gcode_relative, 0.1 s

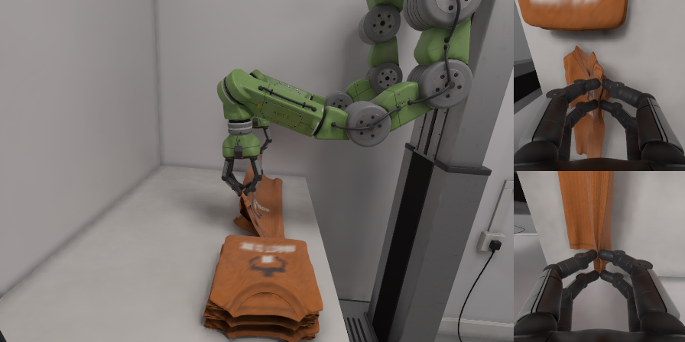R 446 -226 133, -11 0 -99, 99 0 -11, 0, tips 18 -10 144, 18 7 143, -18 8 143, -18 -8 144. L 461 187 134, -12 0 -99, 99 0 -12, 0, tips 19 9 144, 18 -6 143, -18 -8 143, -18 7 143. Base. Camera 406 918 435, 3 -95 -32, -100 -6 7

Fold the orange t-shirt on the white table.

T1 G91 G1 X5.9 Y0.2 Z-6.7 A0.0 B0.8 C0.0 S0.0
T2 G91 G1 X6.0 Y-0.5 Z-6.7 A0.0 B0.6 C0.0 S0.0
